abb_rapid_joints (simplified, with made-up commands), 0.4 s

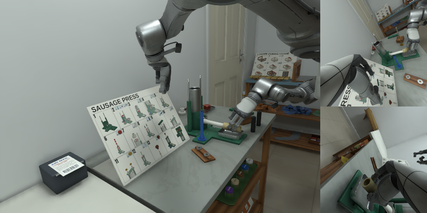R joints 36 24 -74 125 22 -56 -15, 414 136 800, 45 22 -87, -27 96 11, 26, tips 15 27 134, 26 68 135, 7 70 135, -11 46 60. L joints 78 115 -84 124 121 -43 -30, 471 467 1023, 0 0 -100, -71 70 0, 20, tips 16 -25 122, 17 -76 123, 7 -47 80, -11 -43 71. Torso joints 691. Base. Camera -173 886 1202, 82 -49 -30, -53 -84 -7
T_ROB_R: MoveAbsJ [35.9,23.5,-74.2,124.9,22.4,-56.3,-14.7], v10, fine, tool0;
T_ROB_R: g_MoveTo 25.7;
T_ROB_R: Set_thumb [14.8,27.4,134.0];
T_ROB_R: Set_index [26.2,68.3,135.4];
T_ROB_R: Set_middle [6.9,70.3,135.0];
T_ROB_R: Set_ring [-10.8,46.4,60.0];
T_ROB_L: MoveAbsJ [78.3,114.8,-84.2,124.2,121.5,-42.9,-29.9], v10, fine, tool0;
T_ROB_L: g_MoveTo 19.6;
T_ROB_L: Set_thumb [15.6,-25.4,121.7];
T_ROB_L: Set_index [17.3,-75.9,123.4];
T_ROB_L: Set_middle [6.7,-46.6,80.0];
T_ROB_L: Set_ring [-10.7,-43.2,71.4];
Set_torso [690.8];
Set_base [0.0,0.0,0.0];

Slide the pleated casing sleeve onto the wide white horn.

T_ROB_R: MoveAbsJ [37.4,23.2,-73.9,120.8,21.7,-51.3,-18.2], v80, fine, tool0;
T_ROB_R: g_MoveTo 10.7;
T_ROB_R: Set_thumb [14.8,46.4,129.0];
T_ROB_R: Set_index [25.1,59.4,133.2];
T_ROB_R: Set_middle [6.1,62.0,132.3];
T_ROB_R: Set_ring [-10.7,45.5,60.6];
T_ROB_L: g_MoveTo 19.3;
T_ROB_L: Set_index [17.3,-76.0,123.4];
T_ROB_L: Set_middle [6.7,-46.6,80.1];
T_ROB_L: Set_ring [-10.6,-43.2,71.5];
Set_base [-0.1,0.2,0.0];
